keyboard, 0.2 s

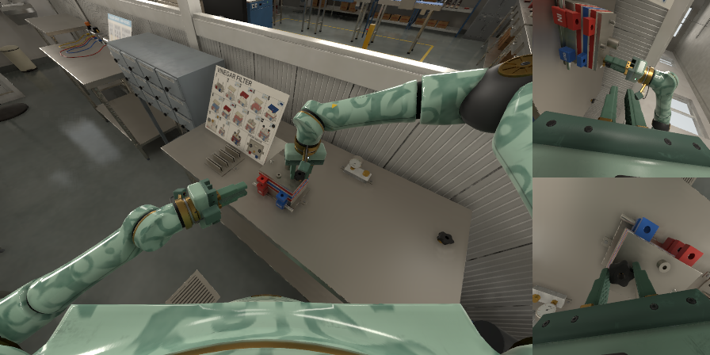R 111 463 371, 0 100 -1, -100 0 -1, 37. L -64 381 257, 81 18 56, 9 -98 18, 13. Base. Head 0 52. Camera 593, 0 79 61, 100 0 0

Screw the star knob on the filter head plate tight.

R> e25 l1 x37
